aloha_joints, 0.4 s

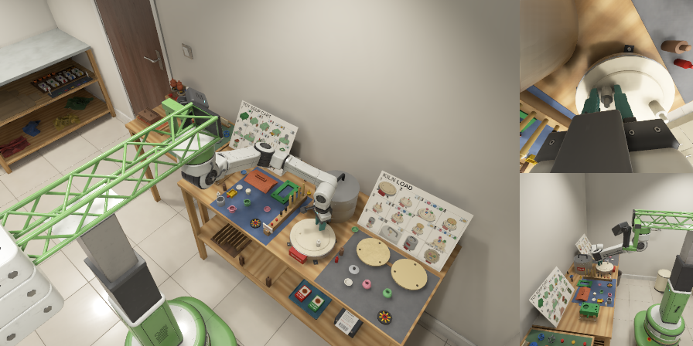R joints -5 67 97 79 -68 -80 -48, 713 -326 881, 0 0 -100, -49 -87 0, 29. Torso joints 525. Base. Camera -230 -868 2305, 51 50 -71, 67 -74 -4
[-0.091, 1.172, 1.691, 1.386, -1.193, -1.390, -0.844, 0.31, 0.525, 0.000, 0.000, 0.000]

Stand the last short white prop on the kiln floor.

[-0.114, 1.218, 1.650, 1.462, -1.225, -1.459, -0.872, 0.31, 0.525, 0.000, 0.000, 0.000]
